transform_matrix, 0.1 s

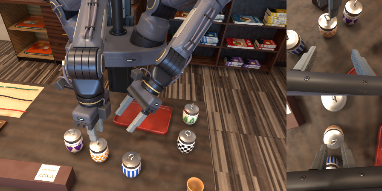R 616 -42 896, 0 0 -100, -94 34 0, 27. L 553 39 879, 30 -61 -73, -90 -44 0, 71. Camera 1036 54 1371, -77 6 -63, 6 100 3
right matrix: -0.343 -0.939 -0.001 0.616 -0.939 0.343 -0.001 -0.042 0.001 0.001 -1.000 0.896; gripper: 0.027
left matrix: 0.326 -0.896 0.302 0.553 -0.658 -0.444 -0.608 0.039 0.679 -0.001 -0.734 0.879; gripper: 0.071

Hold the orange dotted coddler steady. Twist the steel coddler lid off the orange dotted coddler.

right matrix: -0.720 -0.694 -0.002 0.616 -0.694 0.720 -0.001 -0.042 0.002 0.001 -1.000 0.896; gripper: 0.023
left matrix: 0.389 -0.783 0.485 0.554 -0.496 -0.621 -0.607 0.018 0.776 -0.004 -0.630 0.868; gripper: 0.075
